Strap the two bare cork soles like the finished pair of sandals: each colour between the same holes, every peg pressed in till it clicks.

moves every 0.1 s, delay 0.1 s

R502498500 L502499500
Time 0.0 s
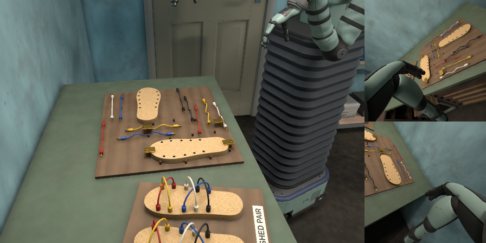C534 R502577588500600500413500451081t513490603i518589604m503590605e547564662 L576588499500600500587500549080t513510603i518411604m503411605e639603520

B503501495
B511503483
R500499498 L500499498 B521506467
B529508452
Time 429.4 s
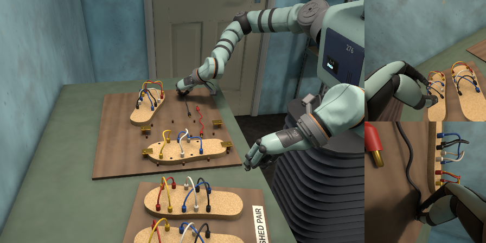C534 R498654533489579561401499484001t512529605i514548606m506538555e563592569 L537607367471594516591522535015t513480604i513441605m506463563e628580321

R495503533504500500500e507489509
R495503529
R497504524501500499500
R498505517
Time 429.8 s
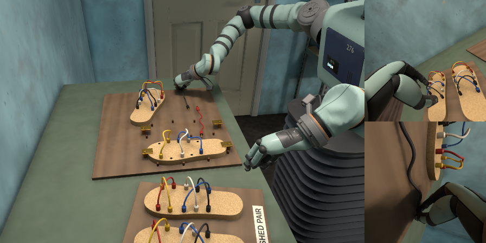C534 R496654544489576564401500483001t512529605i514548606m506538554e566588573 L537607367471594516591522535015t513480604i513441605m506463563e628581321

R499504512t501507498i501493498
R500501506t501502499i500498499
R501498502t501499500i499500500
Rt501499500i500501500
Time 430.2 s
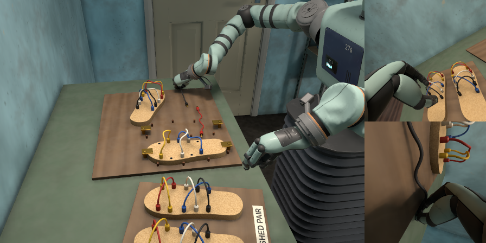C534 R496656547490576564401500484003t512527605i513549606m506538554e567588574 L536607367471594516591522535015t513480604i513441605m506463563e628580321

Rt500498500i500502500
Rt500498500i500502500
Rt500495500i499507499m500500501
Rt500497500i499505499m500499504
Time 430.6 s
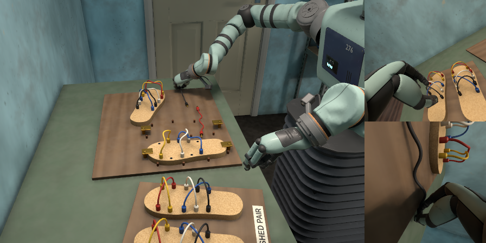C534 R496655547489576564401500484007t512525605i513551606m506538555e567587574 L536607367471594516591522535015t513480604i513441605m506463563e628580321

Rt500499499m500500503
Ri500501500m500499505
Rm500499504
Rt500501500i500499500
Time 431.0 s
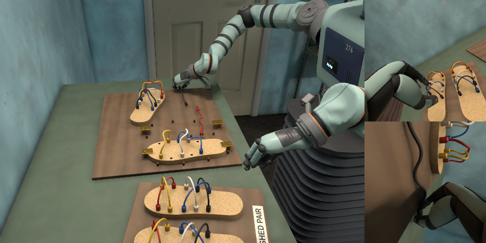C534 R496655547489576564401500484009t512524604i513555606m506537560e567587574 L537607367471594516591522535015t513480604i513441605m506463563e628580321

hold
R501499499m499500501
hold
hold
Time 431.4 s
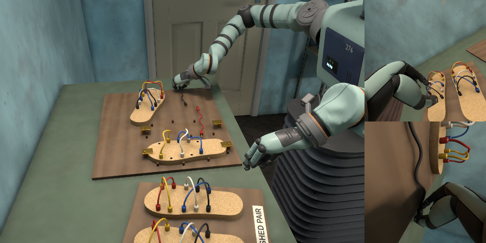C534 R496655547489576564401500484008t512525604i513554606m505536562e567588573 L536607367471594516591522535015t513480604i513441605m506463563e628580321

hold
hold
hold
hold
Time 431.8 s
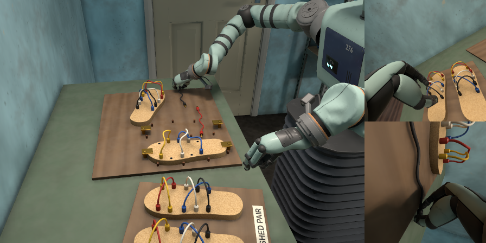C534 R496655547489576564401500484008t512525604i513554606m505536562e567588573 L537607367471594516591522535015t513480604i513441605m506463563e628580321

hold
hold
hold
hold
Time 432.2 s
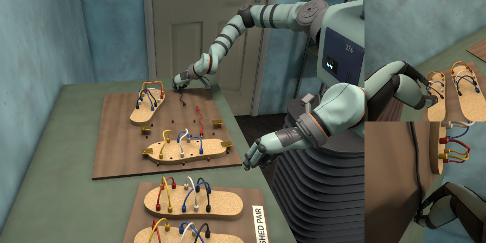C534 R496655547489576564401500484008t512525604i513554606m505536562e567588573 L537607367471594516591522535015t513480604i513441605m506463563e628580321

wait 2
R501498501
hold
R502498500
Rt500502500i500496500
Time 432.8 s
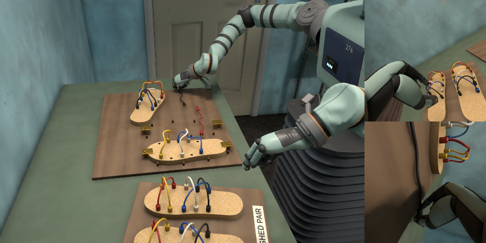C534 R496655547489576564401500484008t512525604i513554606m505536562e567587574 L536607367471594516591522535015t513480604i513441605m506463563e628580321

Rt500504500i500494500
Rt500504500i500494500
Rt500504500i501493500
Rt500501500i500496500
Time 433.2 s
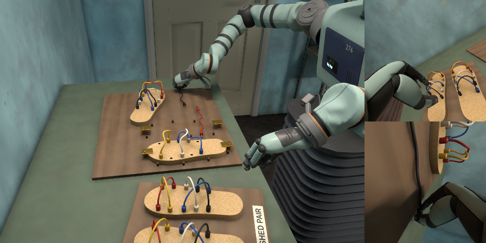C534 R496655547489576564401500484003t512527605i513549606m505536562e567587574 L537607367471594516591522535015t513480604i513441605m506463563e628580321

Rt501506498i501493497
Rt501511496i502488495m501500498
Rt502515495i503486494m501500497
hold
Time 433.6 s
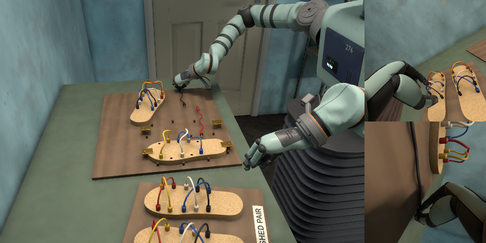C534 R496655547489576564401500484001t512528604i513547606m505536561e567587574 L536607367471594516591522535015t513480604i513441605m506463563e628580321

Rt502515495i503486494m500500497
Rt502514495i501485494m500500497
R501498500
R501497500m500500497
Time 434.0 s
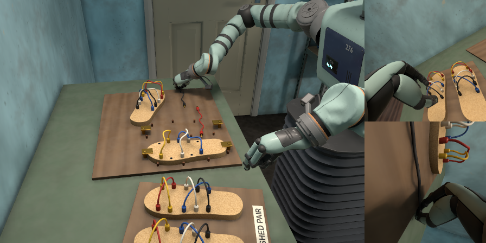C534 R496655547489576564401500484000t511529604i515547606m506536557e567587574 L536607367471594516591522535015t513480604i513441605m506463563e628580321

R501493500
R501489500
R501487501t504514495m500501498
R501486501
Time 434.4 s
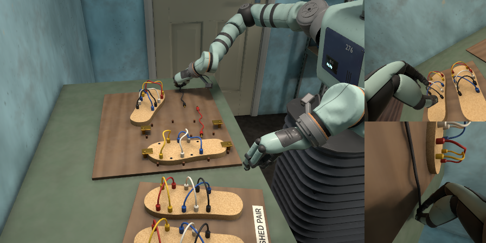C534 R496652547489576564401500484000t512529604i513547606m506537555e568585574 L536607367471594516591522535015t513480604i513441605m506463563e628580321

R500488500
R500492500
R501495500
hold
